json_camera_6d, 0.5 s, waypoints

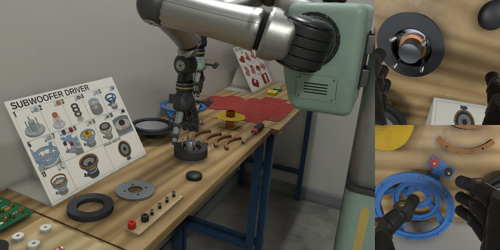R 37 -145 1543, -3 95 32, -43 28 -86, 48, tips 0 -34 145, 23 32 147, 0 32 147, -23 32 147. L -14 28 1239, -4 95 31, -35 28 -90, 126, tips 0 76 145, 23 -74 147, 0 -74 146, -23 -74 146. Base. Camera 1380, 3 -95 -32
{"right": {"position": [0.037, -0.145, 1.543], "rotation": [0.904, 0.158, -0.397, -0.426, 0.276, -0.861], "gripper": 0.048, "thumb": [0.000, -0.034, 0.145], "index": [0.023, 0.032, 0.147], "middle": [0.000, 0.032, 0.147], "ring": [-0.023, 0.032, 0.147]}, "left": {"position": [-0.014, 0.028, 1.239], "rotation": [0.936, 0.138, -0.322, -0.349, 0.275, -0.896], "gripper": 0.126, "thumb": [0.000, 0.076, 0.145], "index": [0.023, -0.074, 0.147], "middle": [0.000, -0.074, 0.146], "ring": [-0.023, -0.074, 0.146]}, "base": [0.000, 0.000, 0.000]}

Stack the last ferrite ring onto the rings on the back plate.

{"right": {"position": [0.037, -0.145, 1.542], "rotation": [0.904, 0.158, -0.397, -0.426, 0.278, -0.861], "gripper": 0.048, "thumb": [0.000, -0.034, 0.145], "index": [0.023, 0.031, 0.146], "middle": [0.000, 0.031, 0.146], "ring": [-0.023, 0.031, 0.146]}, "left": {"position": [-0.125, 0.059, 1.087], "rotation": [0.996, 0.052, -0.069, -0.081, 0.301, -0.950], "gripper": 0.126, "thumb": [0.000, 0.076, 0.145], "index": [0.023, -0.074, 0.147], "middle": [0.000, -0.073, 0.147], "ring": [-0.023, -0.074, 0.147]}, "base": [0.000, 0.000, 0.000]}
